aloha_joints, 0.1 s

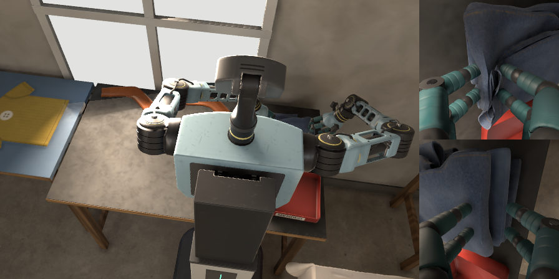R joints 65 64 -95 76 -63 58 -93, 467 -339 840, 0 45 -89, 0 -89 -45, 41, tips 19 -29 131, 19 29 131, -19 29 131, -19 -29 131. L joints 67 6 -98 68 -94 48 -30, 464 -122 845, 0 -46 -89, 0 -89 46, 21, tips 19 21 129, 19 -16 129, -19 -17 129, -19 17 129. Torso joints 761. Base. Camera -480 28 2048, 57 5 -82, 13 -99 2
[1.177, 0.097, -1.709, 1.190, -1.644, 0.841, -0.521, 0.19, 0.019, 0.021, 0.129, 0.019, -0.016, 0.129, -0.019, -0.017, 0.129, -0.019, 0.017, 0.129, 1.139, 1.124, -1.654, 1.328, -1.106, 1.021, -1.616, 0.37, 0.019, -0.029, 0.131, 0.019, 0.029, 0.131, -0.019, 0.029, 0.131, -0.019, -0.029, 0.131, 0.761, 0.000, 0.000, 0.000]

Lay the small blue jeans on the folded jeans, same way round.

[1.179, 0.136, -1.710, 1.226, -1.644, 0.841, -0.526, 0.13, 0.019, 0.017, 0.130, 0.019, -0.014, 0.129, -0.019, -0.014, 0.129, -0.019, 0.014, 0.129, 1.132, 1.127, -1.647, 1.298, -1.093, 1.036, -1.649, 0.30, 0.019, -0.025, 0.130, 0.019, 0.022, 0.130, -0.019, 0.023, 0.130, -0.019, -0.023, 0.130, 0.761, 0.000, 0.000, 0.000]
